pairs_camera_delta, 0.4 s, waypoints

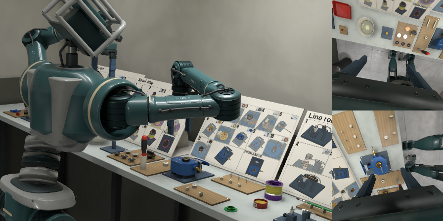R 46 66 1826, -5 98 20, -75 10 -65, 70. L -246 -148 2056, -5 98 20, 64 19 -74, 110. Base. Camera 1416, 5 -98 -20

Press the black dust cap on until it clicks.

done
